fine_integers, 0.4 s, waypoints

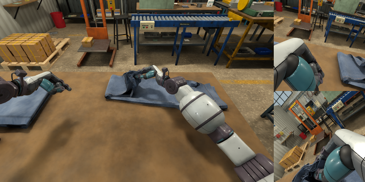R 884 -9 118, 21 93 -31, 98 -22 0, 5, tips 17 39 153, 31 62 155, 8 67 157. L 697 339 161, 20 -65 -73, -95 -30 0, 0, tips 30 -55 100, 26 -60 154, 9 -54 93. Base. Head 0 43. Camera 221 0 592, 73 0 -68, 0 -100 0
88361,-883,11750,-16214,-12958,-11830,518,1724,3894,15295,3060,6200,15475,809,6705,15680,69680,33917,16052,20801,-15255,8136,0,3021,-5454,9977,2581,-5965,15359,854,-5423,9293,0,0,0,-8,7496

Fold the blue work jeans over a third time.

88363,-884,11850,-16225,-12953,-11844,0,2560,7761,13740,2771,3619,14179,732,4925,14750,69670,33900,16046,20801,-15255,8136,0,3021,-5475,9957,2573,-5890,15370,856,-5473,9322,-2,1,0,-10,7496
